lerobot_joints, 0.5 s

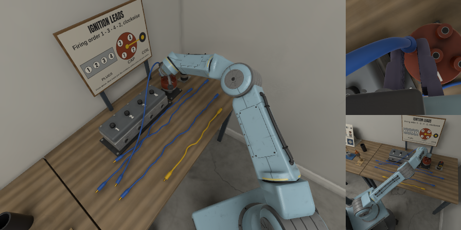R joints 9 62 43 61 -66 33 17, 845 140 158, 67 21 -71, 30 -95 0, 14. Torso joints 496. Base. Camera 123 258 711, 60 -13 -79, -29 -95 -6
{"j1.pos": 9.4, "j2.pos": 61.8, "j3.pos": 42.9, "j4.pos": 60.7, "j5.pos": -66.1, "j6.pos": 32.6, "j7.pos": 16.8, "grip.pos": 20, "t1.pos": 495.9, "forward.pos": 0.0, "left.pos": 0.0, "turn_left.pos": 0.0}

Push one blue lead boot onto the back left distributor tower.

{"j1.pos": 8.8, "j2.pos": 63.4, "j3.pos": 40.8, "j4.pos": 61.3, "j5.pos": -66.8, "j6.pos": 29.3, "j7.pos": 19.6, "grip.pos": 0, "t1.pos": 495.6, "forward.pos": 0.1, "left.pos": 0.2, "turn_left.pos": 0.0}
